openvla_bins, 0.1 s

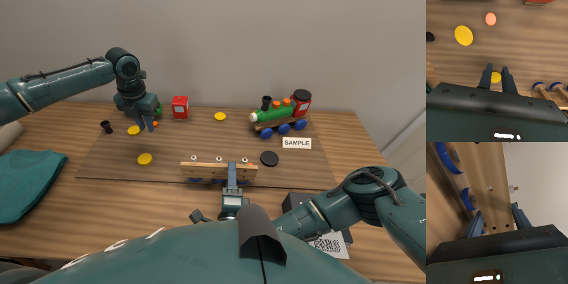R 50 88 544, 6 -75 65, 0 -65 -76, 59. L -211 -48 617, 1 65 76, 96 19 -18, 21. Base. Head 10 49. Camera 528, 0 -66 -75

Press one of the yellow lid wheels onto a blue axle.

128 128 128 128 128 128 115 115 122 138 128 126 125 49 128 128 128 128 128
